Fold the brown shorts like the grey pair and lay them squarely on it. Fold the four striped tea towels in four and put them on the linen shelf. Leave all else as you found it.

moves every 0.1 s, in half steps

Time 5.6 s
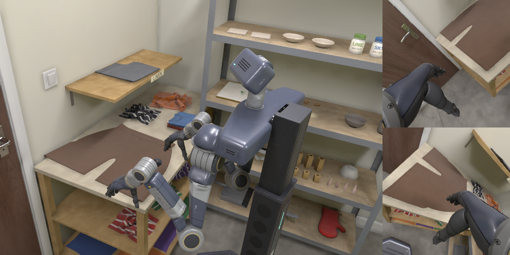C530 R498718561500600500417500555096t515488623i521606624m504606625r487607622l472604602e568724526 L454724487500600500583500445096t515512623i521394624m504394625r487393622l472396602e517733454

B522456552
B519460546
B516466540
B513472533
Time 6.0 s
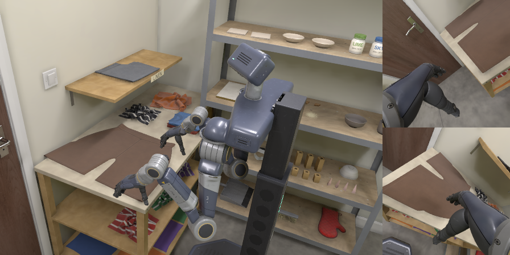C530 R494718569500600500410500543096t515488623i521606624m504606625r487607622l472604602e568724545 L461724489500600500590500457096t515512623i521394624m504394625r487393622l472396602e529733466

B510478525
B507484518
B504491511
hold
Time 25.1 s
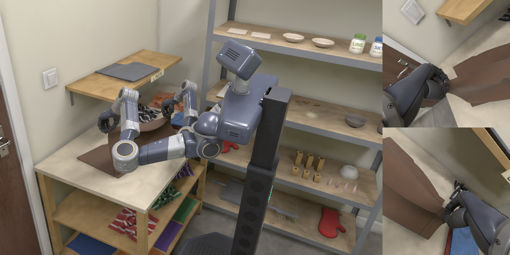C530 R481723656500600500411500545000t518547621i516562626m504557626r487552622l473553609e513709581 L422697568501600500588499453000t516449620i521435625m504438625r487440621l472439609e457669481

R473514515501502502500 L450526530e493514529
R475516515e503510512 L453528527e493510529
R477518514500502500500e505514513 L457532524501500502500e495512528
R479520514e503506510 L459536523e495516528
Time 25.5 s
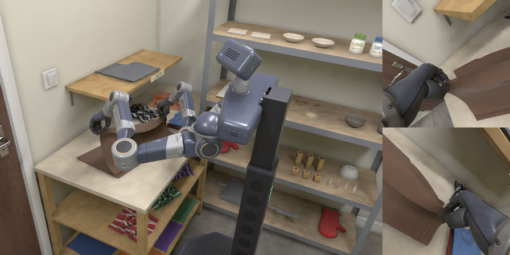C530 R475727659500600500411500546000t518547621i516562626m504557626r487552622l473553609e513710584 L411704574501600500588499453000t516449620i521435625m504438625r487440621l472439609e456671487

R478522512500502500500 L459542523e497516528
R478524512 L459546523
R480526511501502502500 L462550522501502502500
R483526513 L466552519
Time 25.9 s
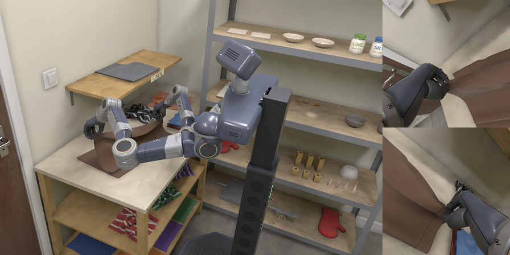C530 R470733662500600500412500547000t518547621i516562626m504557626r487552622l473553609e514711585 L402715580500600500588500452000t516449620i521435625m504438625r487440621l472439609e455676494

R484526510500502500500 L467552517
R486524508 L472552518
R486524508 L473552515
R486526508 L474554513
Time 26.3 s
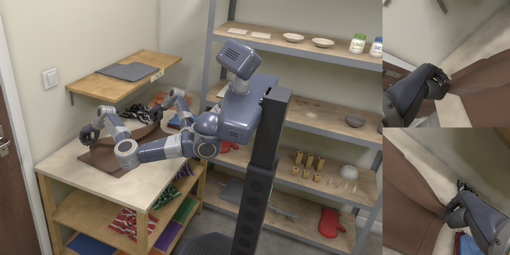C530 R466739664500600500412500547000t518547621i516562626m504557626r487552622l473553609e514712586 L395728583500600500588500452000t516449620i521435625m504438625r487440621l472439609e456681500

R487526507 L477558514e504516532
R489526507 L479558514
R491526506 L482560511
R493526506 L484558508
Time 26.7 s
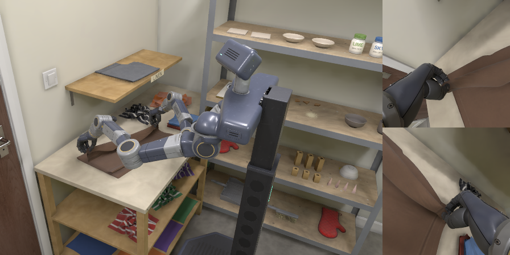C530 R463745666500600500412500547000t518547621i516562626m504557626r487552622l473553609e515713587 L390741586500600500588500452000t516449620i521435625m504438625r487440621l472439609e457685507

R495522503 L487548507
R496516501 L493534504
R500506500 L498518501
R502500499
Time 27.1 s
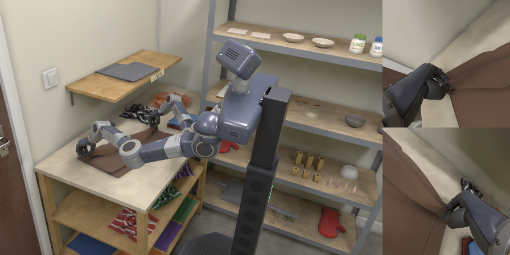C530 R463748666500600500412500547000t518547621i516562626m504557626r487552622l473553609e516714588 L388748587500600500588500452000t516449620i521435625m504438625r487440621l472439609e458688511

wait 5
R501498498
hold
hold
hold
Lt503478487
R500500500t501517491i504481493m500495497r500505501l499505501 L502500499t502487492i499512496m500505497r500497501l500496501
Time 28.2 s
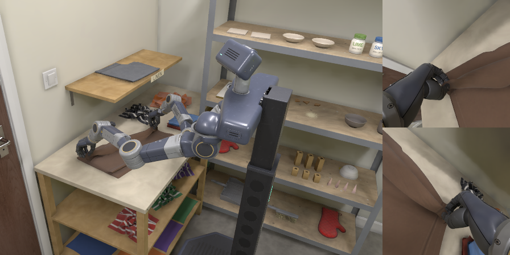C530 R462748666500600500412500547000t518547621i516562626m504557626r487552622l473553609e516714588 L388748587500600500588500452000t516449620i521435625m504438625r487440621l472439609e458688511

R499500502t499493500i505498498m500508499r499515501l498512501 Lt500511502i500499500m500494500r500489501l500488501
R499500502t497472503i502512499m500520499r500526501l499525500 L502500499t499532505i500488501m500485501r500483501l500483500
R498500501t496467503i502518499m500518500r500521500 L502500499t499537505i500485501m500484501r500487500l500485500
R498500501t496468502i501519500m500517500r501512499e494494500 L502500501t499531503m500487501r500490499l501490499
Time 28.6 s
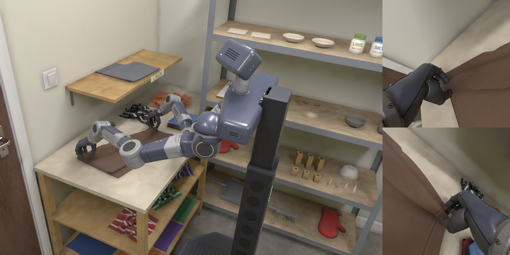C530 R462748666500600500412500547031t516526624i520571625m504573625r487574623l471575610e516714588 L388748587500600500588500452032t515473624i521426626m504426626r487425622l472423610e459688512

R499500502t499486500i501509500m500507500r500506499l501507499e492492500 L502500499t500514500i500495500m500494500
R498502501t500497500i501502500m500503500r500503499 L502500499t500504500
R498502501i500499500 L502500499
R499500502i500499500 L502500501t500499500
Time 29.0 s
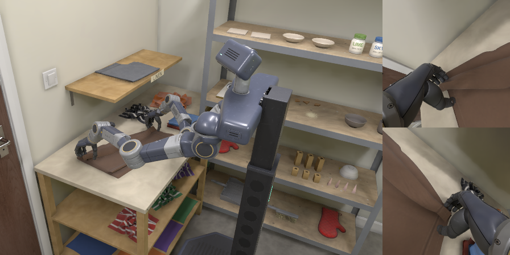C530 R461749667500600500412500547052t515513624i521580625m504580625r487580622l472581609e515713588 L388749587500600500588500452051t515487625i521421626m504420626r487421621l473418609e459688512

R499500502
hold
R500498500t500501500 L502498499
hold
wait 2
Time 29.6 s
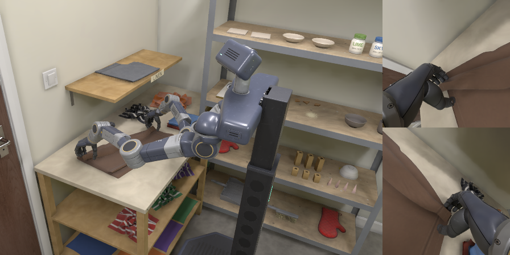C530 R460749667500600500412500547050t515514624i521580625m504580625r487580622l472581609e515713589 L387749588500600500588500452051t515486624i521421626m504420626r487420621l473418609e459688512

R502500499503500505500t500497500i500502500m500503500r500503500l500503500 L501500498503500503500t500502500i500498500m500498500r500497500l500498500
R502500499504500509500t500492500i500508500m500508500r500508500l500508500 L502502499504502509500t500508500i500492500m500492500r500492500l500494501
R501502498507500513500 L502502501507502513500
R499502496509500518500i500505500 L501502502510502516500e503510479
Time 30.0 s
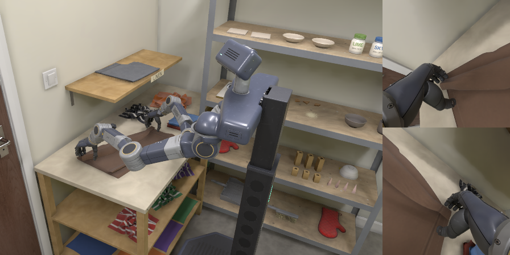C530 R460749667494600503412493547062t515508624i521586625m504586625r487586622l472589609e517715587 L387749588494600503587507451062t515491624i521414626m504414626r487414621l472412610e459690509

R498500499509500520500l501501500 L499502504511502520500l500498499
R496500499511500518500 L498500509511502520500
R491502498509500518500 L499500513511504518500
R489500499508498516500 L495498514508504516500
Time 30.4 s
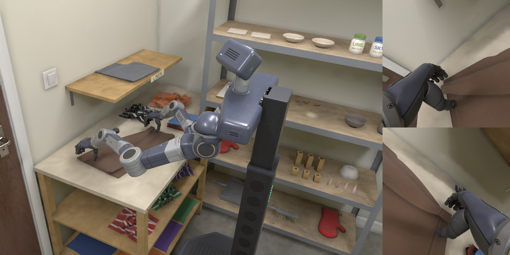C530 R458749667480597511414477546066t515506624i521587625m504587625r487588622l473590609e524720584 L386750590480597512584523451066t515494624i521413626m504412626r487413621l473414610e460694505

R482498496508498514500 L494498518510506516500
R476496496508500514500 L494494524510508516500
R471496493508500514500 L493494527510508516500
R469496492506500515500 L491492529510508516500
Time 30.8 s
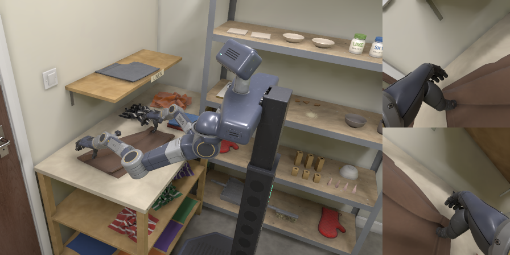C530 R452749667469594516417465544066t515506624i521587625m504587625r487588622l473590609e527722582 L383749596470593521578537449066t515494624i521413626m504412626r487413621l473414610e462697507

R469496494505500513500 L493494527508508514500
R469496494505500511500e495496495 L494496526507508513500
R471496493504500507500 L493496522506504509500
R471496493503500505500 L495494522506502507500
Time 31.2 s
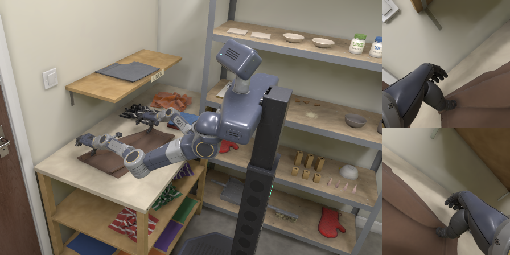C530 R445748665462590520420457542066t515506624i521587625m504587625r487588622l473590609e527722582 L381748602463589528571546447066t515494624i521413626m504412626r487413621l473414610e463699511

R472496495 L495494522503504505500
R472498495501500504500 L495496520503504505500
R472498495503500503500 L494494518503502505500
R471496493503500503500 L497498519503502503500
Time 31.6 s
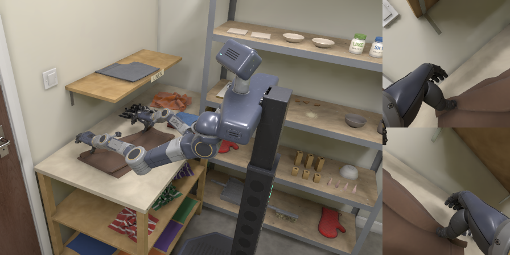C530 R438748664460589521421454541066t515506624i521587625m504587625r487588622l473590609e524720582 L379747607460586531568550447066t515494624i521413626m504412626r487413621l473414610e464699516

R473496493501500504500 L497496519503504505500
R473498493501500504500 L498496517503504505500
R471498493503500505500 L500498515503502505500
R473498493 L500496515503502505500
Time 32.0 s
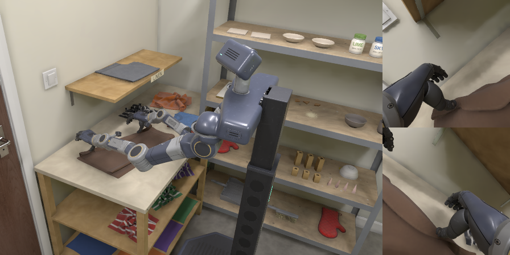C530 R431747663457587523423451541066t515506624i521587625m504587625r487588622l473590609e522719583 L378747611458584534565554447066t515494624i521413626m504412626r487413621l473414610e466699522

R480498493501500504500 L501500510503502503500
R486496495 L502498506
R493498498
hold
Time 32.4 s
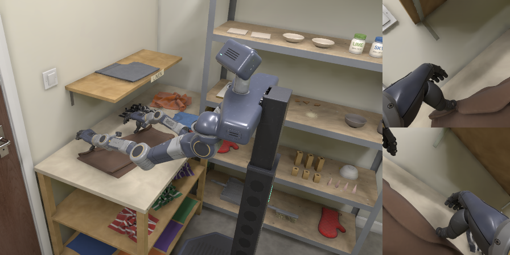C530 R427747662456587523423450540066t515506624i521587625m504587625r487588622l473590609e521718583 L378747613457583536564556447066t515494624i521413626m504412626r487413621l473414610e467700524

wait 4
L504496499
hold
hold
hold
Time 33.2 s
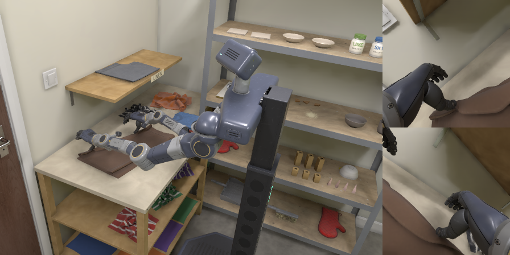C530 R427747662456587523423450540066t515506624i521587625m504587625r487588622l473590609e521718583 L378747613457583536564556447066t515494624i521413626m504412626r487413621l473414610e467700524

R502486499 L507482496
R504474499499498498500 L511466493497498497500
R509464496499496496500e481482492 L516456490496496493500e469460463
R515462494498494494500 L523454486494494491500
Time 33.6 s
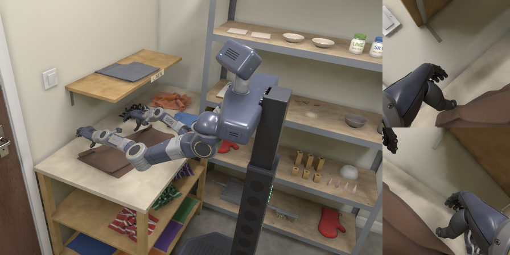C530 R428743662457587522422451540066t515506624i521587625m504587625r487588622l473590609e519716582 L379741612459585534566553447066t515494624i521413626m504412626r487413621l473414610e463696518

R518470491497494495500 L528466480494496491500
R524480490497494495500 L533478475494496493500
R531484486498494494500 L536486470494496493500
R541486481498494494500 L537488468494496493500
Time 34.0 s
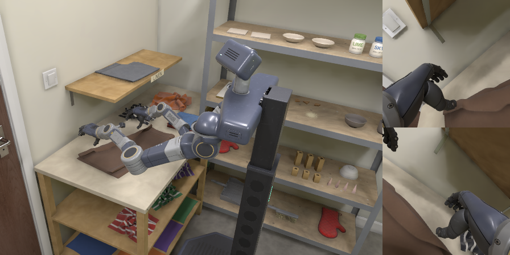C530 R433738659460590518418456537066t515506624i521587625m504587625r487588622l473590609e519715580 L386735606462588528571547447066t515494624i521413626m504412626r487413621l473414610e460694508

R550490479497494495500 L540490463496496493500e497498457
R557492475497494495500 L543490460496496493500e500500452
R565494471497494495500e532518479 L546492455494496493500
R568494468497494495500e536518480 L547494452494496493500
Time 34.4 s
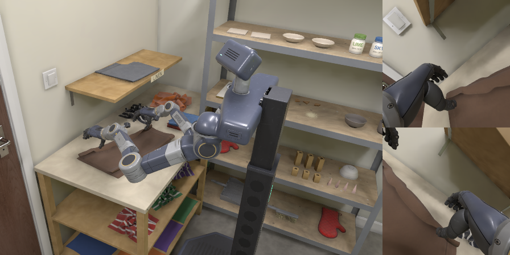C530 R445736653462591515415459534066t515506624i521587625m504587625r487588622l473590609e526720576 L395734597466591524575541448066t515494624i521413626m504412626r487413621l473414610e461695497

R559496472498494494500e536518486 L541496458497498495500
R546500480499496496500e527516493 L531500469497498495500
R524500490 L517500485
R508500498 L505498497
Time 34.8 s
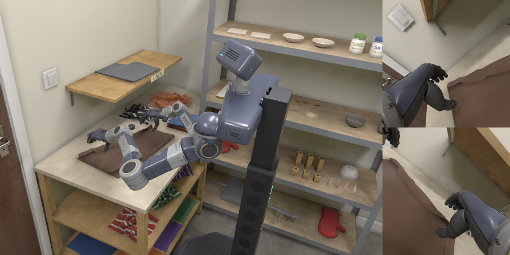C530 R455736649464592513413462532066t515506624i521587625m504587625r487588622l473590609e533723573 L401733590469593521577538448066t515494624i521413626m504412626r487413621l473414610e463696490

hold
hold
hold
hold
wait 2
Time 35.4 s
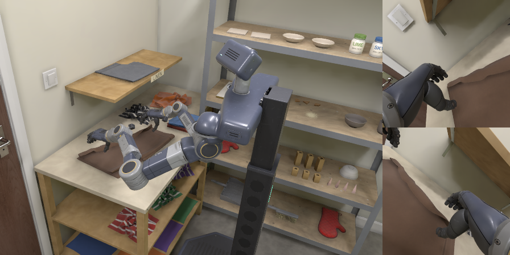C530 R455736649464593513413462532066t515506624i521587625m504587625r487588622l473590609e532723573 L401733590469593521577537448066t515494624i521413626m504412626r487413621l473414610e462696490

L501498502
hold
hold
hold
L510506491497500495500
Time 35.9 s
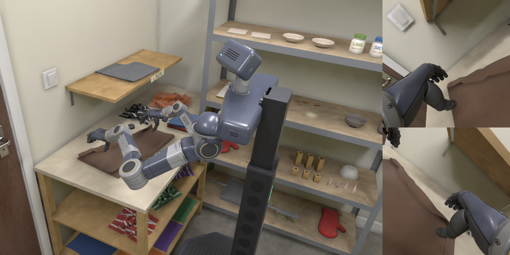C530 R455736649464593513413462532066t515506624i521587625m504587625r487588622l473590609e532723573 L401733590469593521577537448066t515494624i521413626m504412626r487413621l473414610e462696490

L518512483493498489500
L524522475490494484500
L530530472488492478500
L530536472485492475500
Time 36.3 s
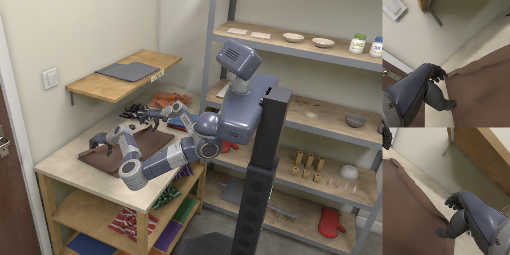C530 R455736649464593513413462532066t515506624i521587625m504587625r487588622l473590609e532723573 L406738585480597513583524449066t515494624i521413626m504412626r487413621l473414610e462696489

L524540475485492475500
L521544478486494479500e496496509
L518544481489498482500e498498509
L513536486493498487500
